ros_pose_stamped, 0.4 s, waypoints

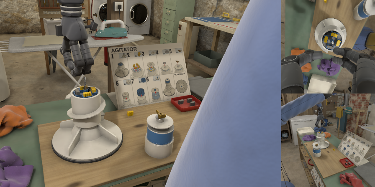R 749 -85 286, 1 1 -100, -100 1 -1, 26, tips 0 -26 159, 15 23 160, -15 24 161. Camera 64 217 576, 68 -58 -44, -63 -77 5
pose: {position: {x: 0.7490, y: -0.0853, z: 0.2860}, orientation: {x: -0.703, y: 0.711, z: 0.000, w: 0.006}}
gripper: {position: 0.0264}
thumb: {thumb_x: 0.0000, thumb_y: -0.0256, thumb_z: 0.1590}
index: {index_x: 0.0152, index_y: 0.0229, index_z: 0.1598}
middle: {middle_x: -0.0152, middle_y: 0.0236, middle_z: 0.1606}

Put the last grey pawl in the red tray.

pose: {position: {x: 0.7439, y: -0.0764, z: 0.2517}, orientation: {x: -0.556, y: 0.831, z: -0.002, w: 0.005}}
gripper: {position: 0.0262}
index: {index_x: 0.0152, index_y: 0.0230, index_z: 0.1599}
middle: {middle_x: -0.0152, middle_y: 0.0238, middle_z: 0.1605}
